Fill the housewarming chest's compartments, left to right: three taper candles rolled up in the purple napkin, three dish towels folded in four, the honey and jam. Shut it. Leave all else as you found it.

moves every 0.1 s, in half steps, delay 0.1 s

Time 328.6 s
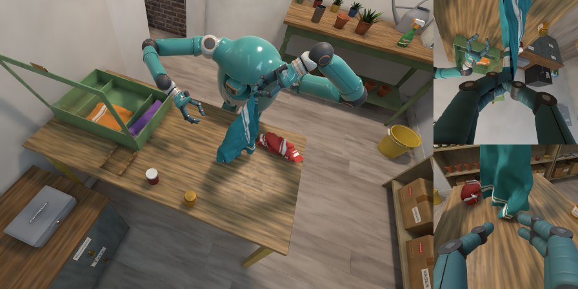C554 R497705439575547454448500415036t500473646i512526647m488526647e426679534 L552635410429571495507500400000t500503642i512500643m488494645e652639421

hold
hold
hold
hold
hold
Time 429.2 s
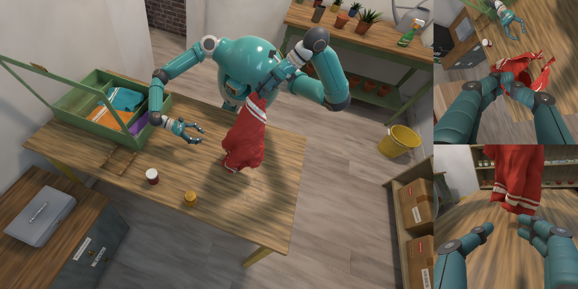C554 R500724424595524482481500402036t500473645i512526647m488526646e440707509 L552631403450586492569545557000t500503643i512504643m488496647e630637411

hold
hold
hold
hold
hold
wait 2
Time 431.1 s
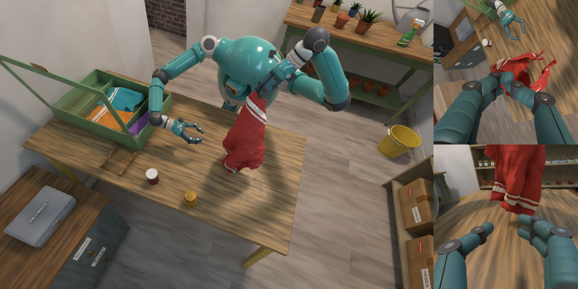C554 R500724424595524482481500402036t500473645i512526647m488526646e440707509 L552631403450586492569545557000t500503643i512504643m488496647e630637411

hold
hold
hold
hold
hold
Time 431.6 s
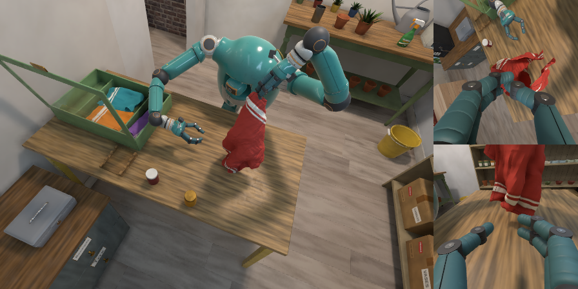C554 R500724424595524482481500402036t500473645i512526647m488526646e440707509 L552631403450586492569545557000t500503643i512504643m488496647e630637411

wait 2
L499500497 B499499500
L499500491 B497498500
L499500487 B494497500
L499498485 B492496500
L501498481 B490495500
L499500474 B489494500
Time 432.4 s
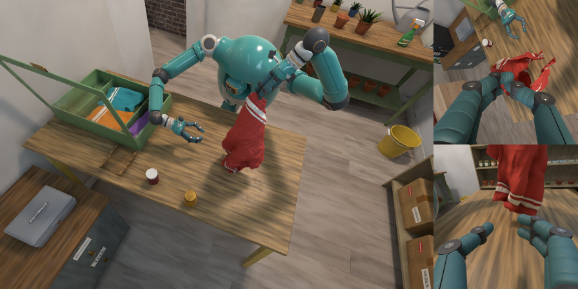C554 R500724426595524482481500402036t500473645i512526647m488526646e441707511 L552631403450586492569545557000t500503643i512504643m488496647e630637413

L498502471 B488493500
L498500471 B487493500
L498500471 B487493500
L500500472 B487493500
L500500472 B488494500
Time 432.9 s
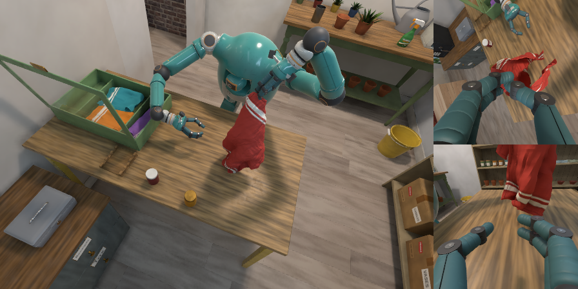C554 R500724434595524482481500402036t500473645i512526647m488526646e441707519 L552631403450586492569545557000t500503643i512504643m488496647e628638420

L498500478 B490495500
L500500483 B492496500
L499500485 B494497500
L499500491 B496498500
L500500496
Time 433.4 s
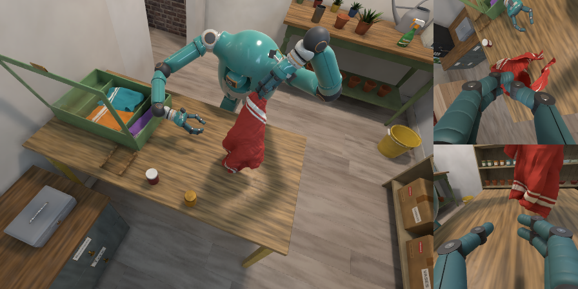C554 R501724440595524481481500402036t500473645i512526647m488526646e441707524 L552631403450586492569545557000t500503643i512504643m488496647e626638425

hold
hold
hold
hold
hold
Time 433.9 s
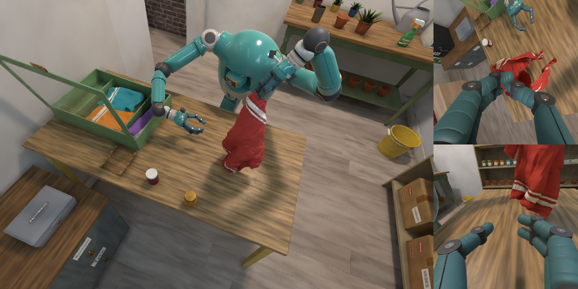C554 R501724440595524482481500402036t500473645i512526647m488526646e441707525 L552631403450586492569545557000t500503643i512504643m488496647e626638425

hold
hold
R513500501497508503500t500503500i500496500m500497500
R526498504493516506500t500505500i500495500m500496500
R532498506493520508500t500501500i500499500m500499500
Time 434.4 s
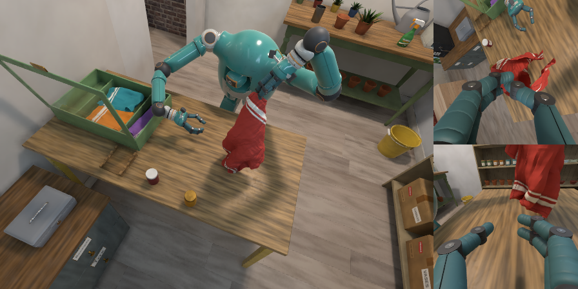C554 R502724440595525479479499402035t500473645i512525647m488525646e441707526 L552631403450586492569545557000t500503643i512504643m488496647e626638425

R531496503493522508500t500506498i500495498m500495499
R532498501493522506500t500502500i500499500m500498500
R531498503493520506500t500506499i500495499m500496499
R533498504493520508500t500510497i500491498m500493498
R533498504493520508500t500499501i500501501m500500501
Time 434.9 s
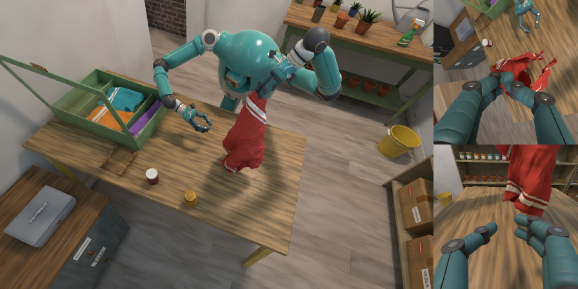C554 R510724440587529460461490408024t500479645i512520646m488521646e437706534 L552631403450586492569545557000t500503643i512504643m488496647e626638425

R533498504493520508500
R532498501493520508500
R532500501493520508500i500502500m500502500
R531500503493518506500m500501500
R520496503495512502500t500499500
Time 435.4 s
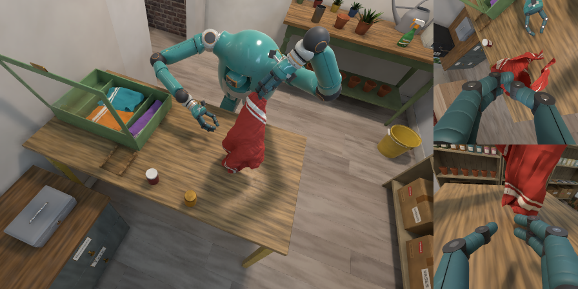C554 R519724441575532443446480418025t500479646i512521647m488520647e434698535 L552631403450586492569545557000t500503643i512504643m488496647e626638425

R506496502
R500500500500500500500
hold
R500500500
hold
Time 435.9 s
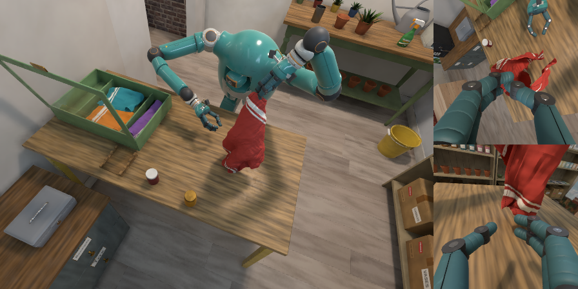C554 R521723441572531438442478422026t500478646i512521646m488521647e432689532 L552631403450586492569545557000t500503643i512504643m488496647e626638425

hold
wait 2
R503502499491500501500
R507502498483500500500
R509504499478500500500
R507502498478500500500
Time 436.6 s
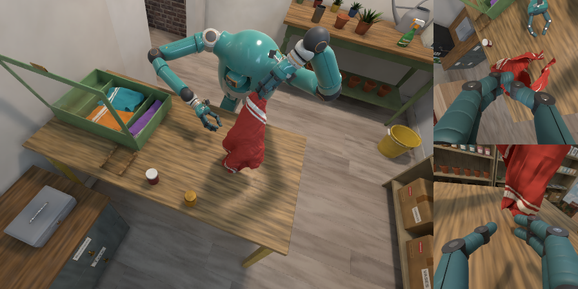C554 R522723441572527436442473423026t500478646i512521646m488521647e433691533 L552631403450586492569545557000t500503643i512504643m488496647e626638425

R508502497478500500500
R511500498479500498500e520572521
R524496499484502498500e506508485
R524502494491508501500e494430448
R520504488499518504500e494392425
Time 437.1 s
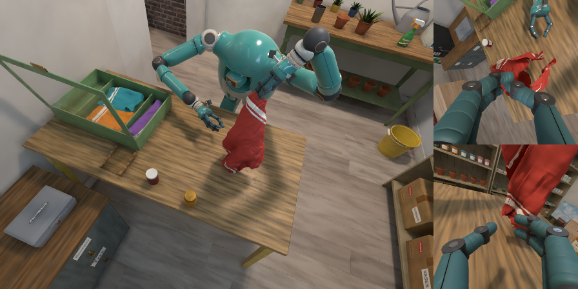C554 R526723440573515433442460429026t500478646i512521646m488521647e436703535 L552631403450586492569545557000t500503643i512504643m488496647e626638425

R520510488503522503500e510410424
R523506490505522504500e521436429
R528502489505522504500
R530504490506522502500
R528500489504520501500
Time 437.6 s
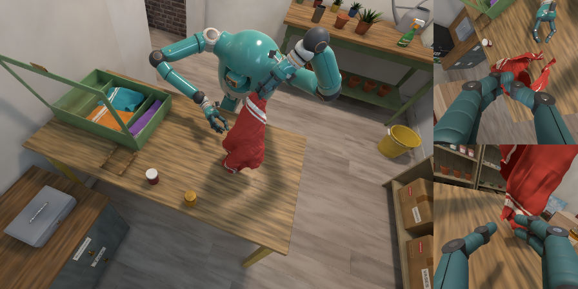C554 R531724437559517421431459440026t500478646i512521646m488521647e439684516 L552631403451587492569545557000t500503643i512504643m488496647e626638425

R517502496504512501500
hold
R500500500
hold
hold
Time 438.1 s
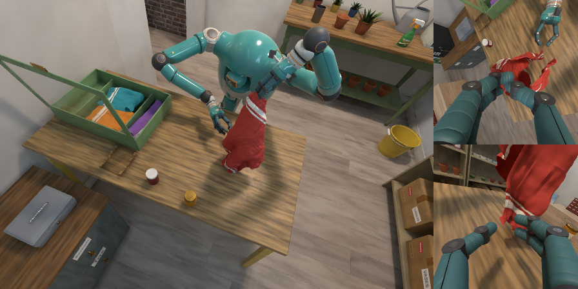C554 R535724435551519416426459446026t500478646i512521646m488521647e443682509 L552631403450586492569545557000t500503643i512504643m488496647e626638425

hold
hold
R508502490
R514504480
R518502475
R517502477
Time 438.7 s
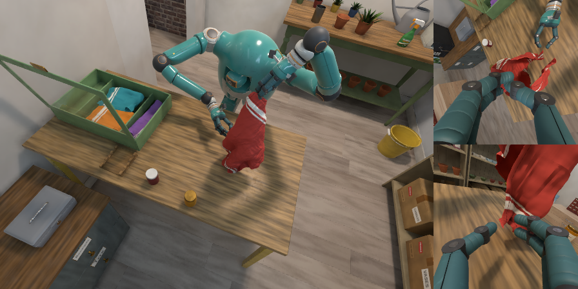C554 R537725433551519416426459446026t500478646i512521646m488521647e445683508 L552631403450586492569545557000t500503643i512504643m488496647e626638425

R516504476
R517506477
R517504477
R515504478
R509502486
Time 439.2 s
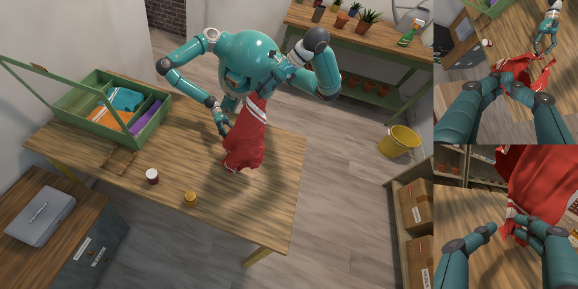C554 R541726426551519416426459446026t500478646i512521646m488521647e449684502 L552631403450586492569545557000t500503643i512504643m488496647e626638425

hold
R500500500
hold
Rt500504500i500496500m500496500
R499500497t500505500i500495500m500495500
Rt500505500m500495500
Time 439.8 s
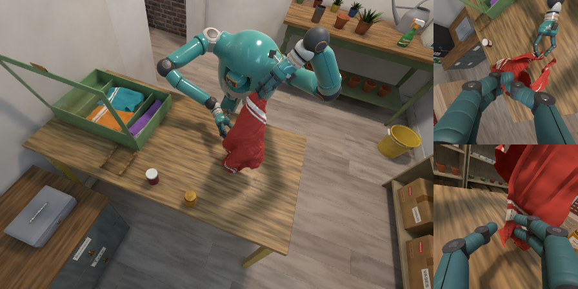C554 R542726425551519416426459446022t500480646i512519646m488519647e451684501 L552631403450586492569545557000t500503643i512504643m488496647e626638425

R498500495t500505500i500495500m500495500
R498500495t500505500i500495500m500495500
R498498495t500505500i500495500m500495500
R498498495t500505500i500495500m500495500
Rt500505500i500495500m500495500
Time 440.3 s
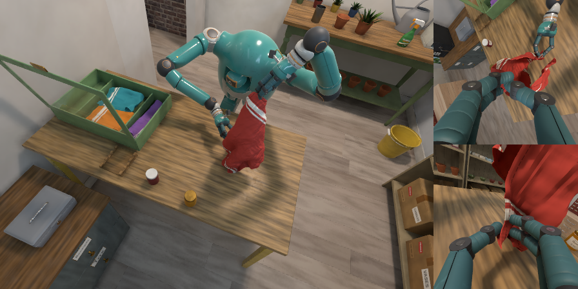C554 R542726424551519416426459446007t500487646i512512647m488512647e451684501 L552631403450586492569545557000t500503643i512504643m488496647e626638425

Rt500505500i500495500m500495500
Rt500505500i500495500m500495500
Rt500505500i500495500m500494500
Rt500506500i500495500m500494500
Rt500506499i500494499m500493499
